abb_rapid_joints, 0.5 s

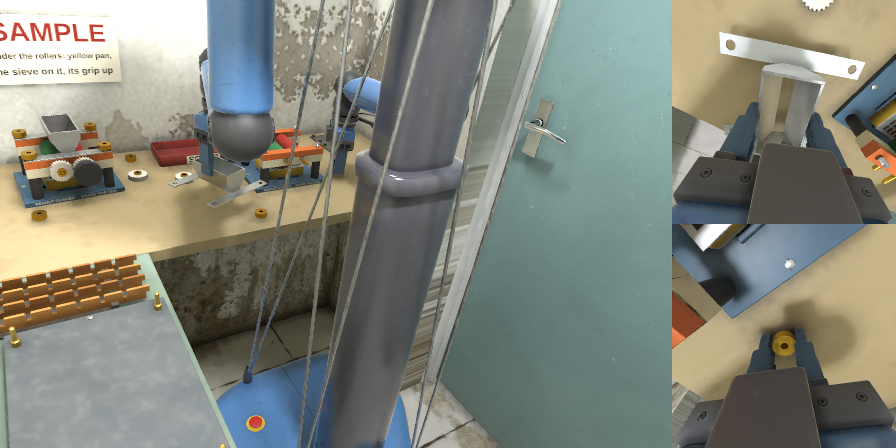R joints -4 -11 98 0 -87 -64, 366 -198 25, 0 0 -100, 92 -39 0, 27. L joints -14 -17 116 0 -99 38, 324 156 95, 0 0 -100, 41 -91 0, 57. Torso joints 797. Base. Camera -634 500 572, 70 -50 -51, -52 -85 12
T_ROB_R: MoveAbsJ [-3.5,-10.7,98.4,-0.1,-87.4,-63.6], vmax, fine, tool0;
T_ROB_R: g_MoveTo 26.5;
T_ROB_L: MoveAbsJ [-13.9,-16.7,116.0,-0.1,-99.3,37.9], vmax, fine, tool0;
T_ROB_L: g_MoveTo 57.2;
Set_torso [797.2];
Set_base [0.0,0.0,0.0];

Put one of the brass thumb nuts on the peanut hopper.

T_ROB_R: MoveAbsJ [-1.7,-3.1,98.9,-0.2,-95.9,-73.8], vmax, fine, tool0;
T_ROB_R: g_MoveTo 0.0;
T_ROB_L: MoveAbsJ [-23.6,-8.3,121.5,0.0,-112.5,38.1], vmax, fine, tool0;
T_ROB_L: g_MoveTo 47.3;
Set_base [-0.1,0.0,0.0];
